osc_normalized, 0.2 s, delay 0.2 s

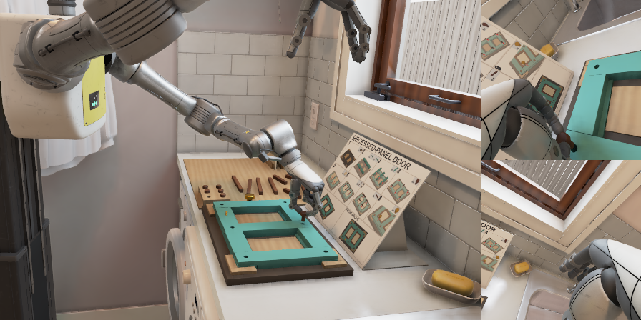R 626 -317 527, 0 0 -100, 99 -10 0, 104, tips 9 -10 133, 25 112 135, 7 113 135, -11 113 131. L 688 -11 74, 0 0 -100, -80 60 0, 4, tips 17 -37 122, 19 -66 123, 7 -48 69, -11 -46 61. Base. Camera 424 -1147 560, 7 96 -28, 100 -6 5

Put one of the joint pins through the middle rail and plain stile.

[0.000, 0.000, 0.000, 0.000, 0.000, 0.000, -1.00, 0.000, 0.000, 0.000, 0.000, 0.000, 0.000, 0.000, 0.000, 0.000, 0.000, 0.000, 0.000, -0.003, 0.002, -0.027, 0.000, 0.000, 0.000, 1.00, 0.000, 0.000, 0.000, 0.000, 0.000, 0.000, 0.000, 0.000, 0.000, 0.000, 0.000, 0.000, 0.000, 0.000, 0.000]
